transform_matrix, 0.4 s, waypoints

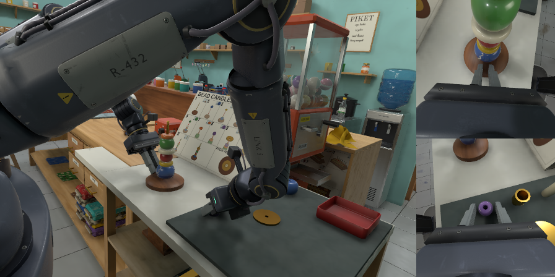R 513 -146 25, 12 70 -71, 99 -17 0, 45. L 506 130 34, 14 -63 -76, -98 -21 0, 13. Base. Camera 103 -543 355, 66 71 -26, 75 -66 9
right matrix: 0.121 0.985 0.121 0.513 0.696 -0.171 0.698 -0.146 0.708 0.000 -0.706 0.025; gripper: 0.045
left matrix: 0.158 -0.978 0.139 0.506 -0.744 -0.210 -0.635 0.130 0.650 -0.003 -0.760 0.034; gripper: 0.013
base: 0.000 0.000 0.000

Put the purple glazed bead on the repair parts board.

right matrix: 0.114 0.987 0.116 0.513 0.698 -0.163 0.698 -0.137 0.707 0.001 -0.707 0.059; gripper: 0.048
left matrix: 0.161 -0.978 0.131 0.505 -0.748 -0.208 -0.630 0.131 0.643 0.003 -0.766 0.026
base: 0.000 0.001 0.000
